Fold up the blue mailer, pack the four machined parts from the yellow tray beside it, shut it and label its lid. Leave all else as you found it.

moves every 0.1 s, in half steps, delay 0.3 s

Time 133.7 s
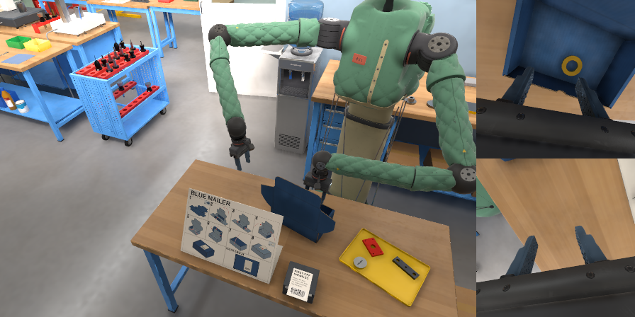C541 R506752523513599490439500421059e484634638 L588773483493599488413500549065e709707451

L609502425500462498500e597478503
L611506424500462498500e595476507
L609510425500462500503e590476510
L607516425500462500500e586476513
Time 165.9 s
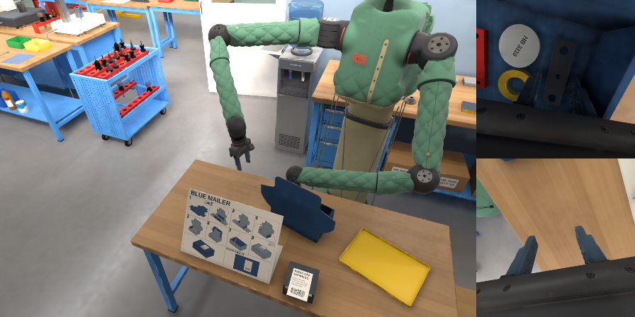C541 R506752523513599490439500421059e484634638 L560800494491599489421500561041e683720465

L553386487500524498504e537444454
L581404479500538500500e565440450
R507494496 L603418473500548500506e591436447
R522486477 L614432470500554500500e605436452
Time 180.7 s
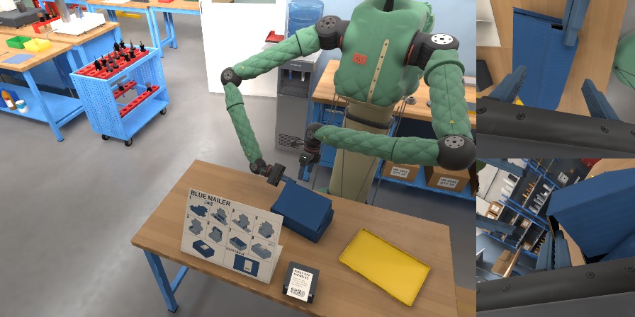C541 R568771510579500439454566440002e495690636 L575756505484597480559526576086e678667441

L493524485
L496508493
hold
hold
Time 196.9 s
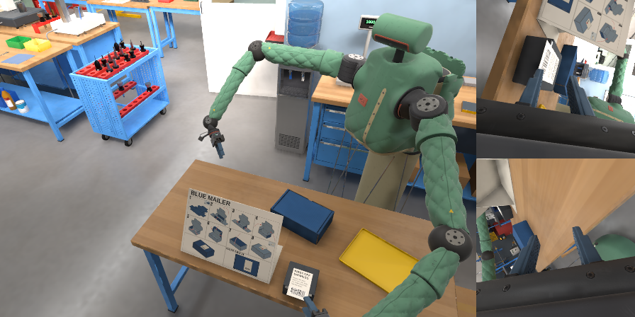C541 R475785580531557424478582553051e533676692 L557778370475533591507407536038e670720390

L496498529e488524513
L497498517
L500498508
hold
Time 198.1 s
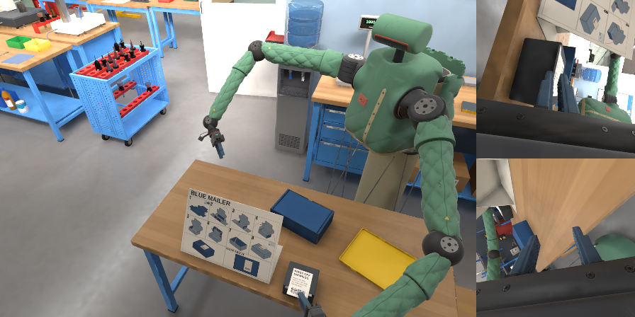C541 R475785580531557424478582553051e533676692 L555786381475526593508405529009e672731394

hold
hold
hold
L501496504
L503484504
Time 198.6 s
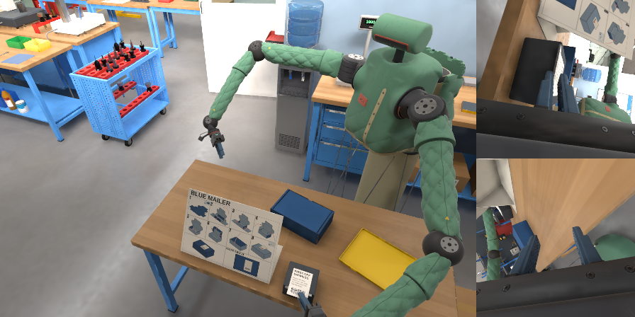C541 R475785580531557424478582553051e533676692 L555786381475526593508405529006e672731394

L504468507
L504450509
L504440511
L506434509
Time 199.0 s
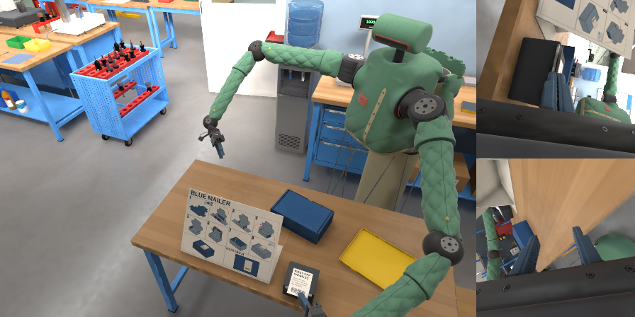C541 R475785580531557424478582553051e533676692 L555785381475525593508404528000e673730393

L504436509e503476493
L504438507
L503440504
L501446504
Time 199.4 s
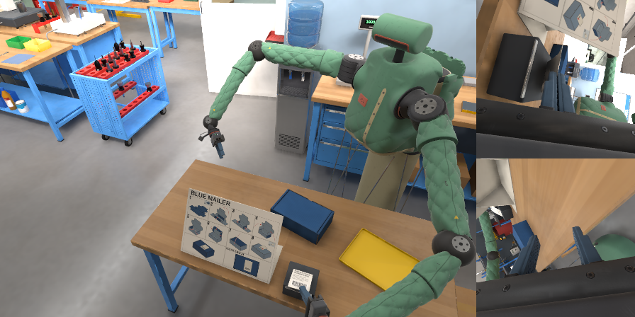C541 R475785580531557424478582553051e533676692 L556774383475526593508405529000e678726391

L502458502
L502472502
hold
hold
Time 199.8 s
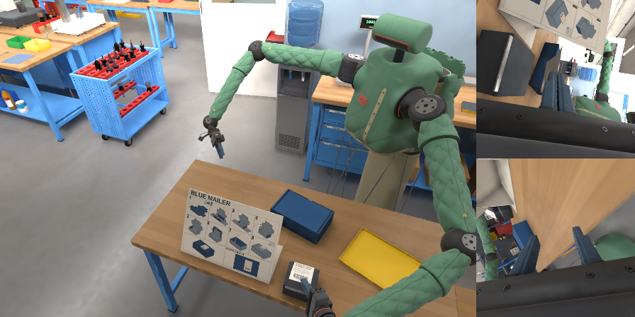C541 R475785580531557424478582553051e533676692 L556763383475526593508405529000e682721388

hold
hold
L501496504
L499494506
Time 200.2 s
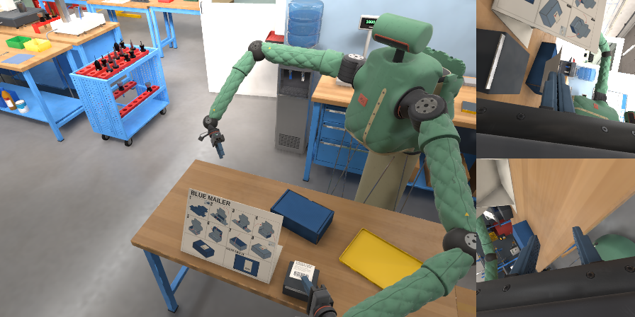C541 R475785580531557424478582553051e533676692 L556760383475526593508405529000e682720388

L500494508
hold
hold
hold
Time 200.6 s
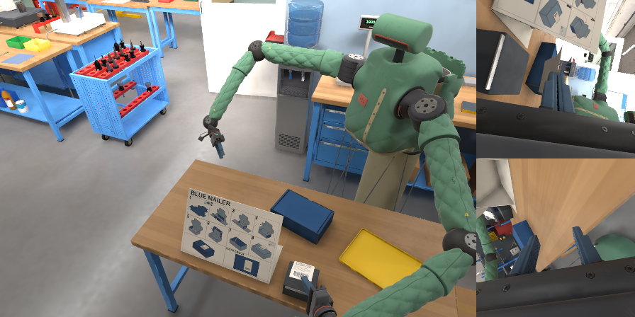C541 R475785580531557424478582553051e533676692 L556759383475526593508404529000e682720388

B501498501
B502493506
B503485513
B504477519
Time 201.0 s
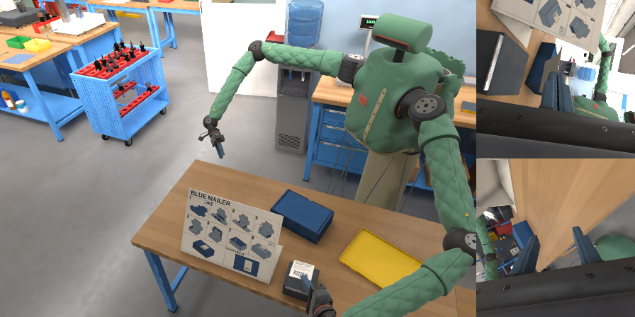C541 R475785580531557424478582553051e533676692 L556759384475526593508405529000e682720388

L499494506 B506471524
B508464531
B510457537
B512452541
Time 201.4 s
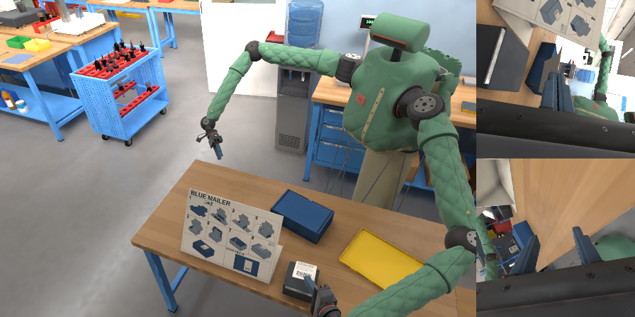C541 R472785578533558425476582553051e526676691 L559760384472526592507404529000e686720393

B513447545
B514443548
B515438552
B516435556
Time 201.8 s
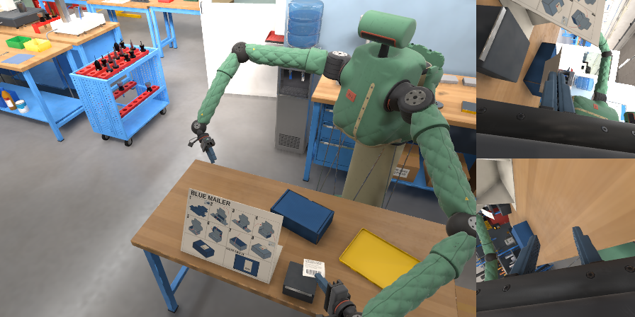C541 R463785569541557429471582550051e505676687 L570759386462526589504405529000e694720407

B516435556
B517433557
B517432558
B517433558
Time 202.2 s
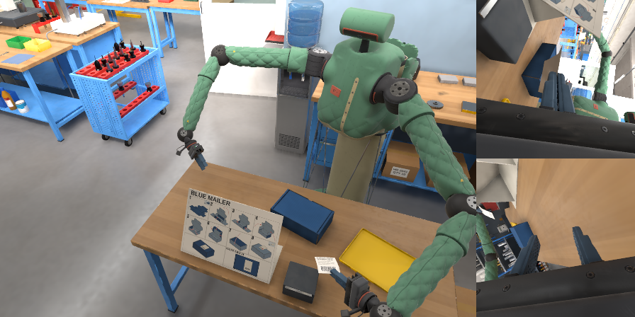C541 R451785556551557436464582545051e475676679 L584759390449526582499405530000e704720430

B518432558
B517435555
B516437554
B514442550
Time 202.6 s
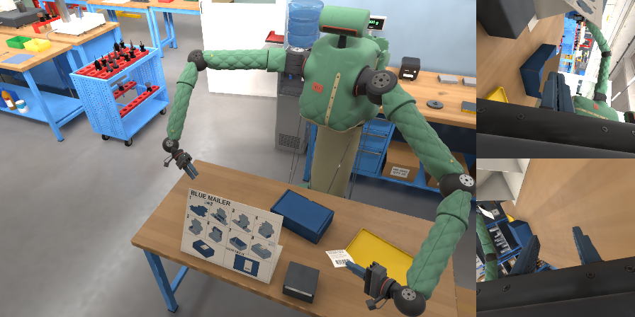C541 R441785538561557445457582538051e443676663 L600760397436526572494405529000e711720457

B513446546
B512449544
B511455539
B509461533
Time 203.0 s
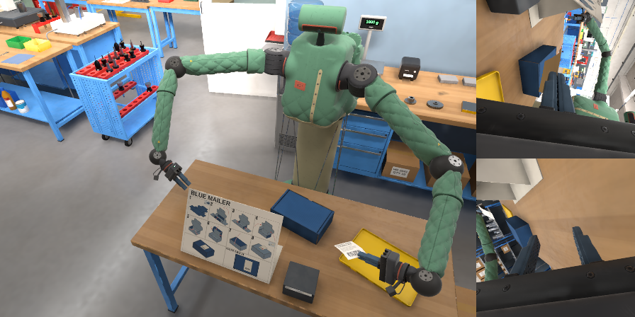C541 R433785521569557455452582531051e417676645 L611759406426526562490405528000e713720482

B507469526
B506475522
B504482515
B502489509
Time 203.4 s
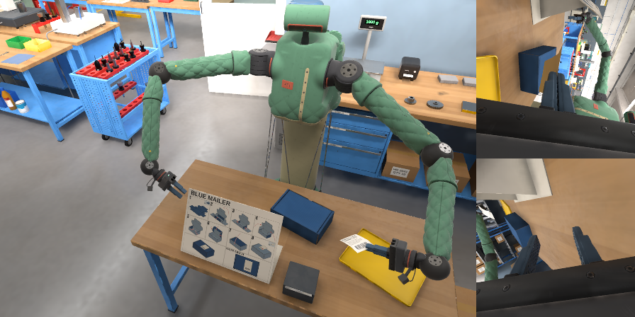C541 R429785508573557463449582525051e399676629 L620759414419526553487405527000e712720501

hold
hold
hold
hold
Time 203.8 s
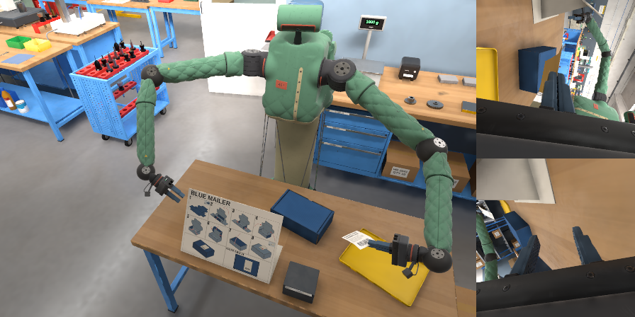C541 R428785502575557467447582523051e392676622 L623759417417526549485405526000e711720509

hold
hold
hold
hold
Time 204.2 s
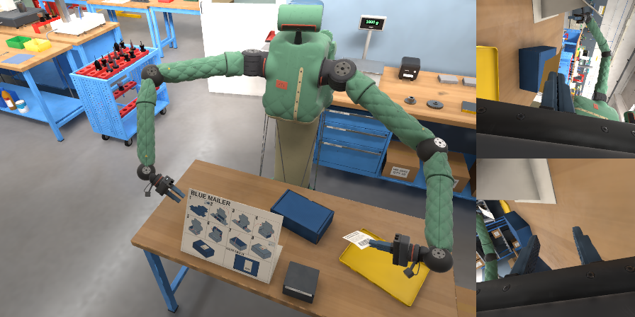C541 R429785501575557467447582523051e392676622 L624759417417526549486404526000e711720509

hold
L475496515500484500500e507524515
L448496527500466500500e536538546
L438496535498456502500e548538557
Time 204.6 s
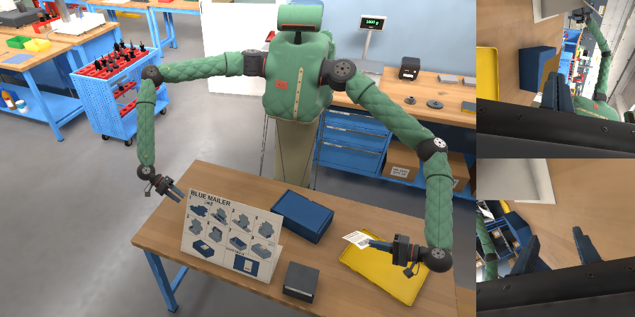C541 R429785502575557467447582523051e392676622 L624759417417526549486405526000e711720509

L438494537498454502500
L438496537498454502500
L437498543498450502500
L434502554498442502500
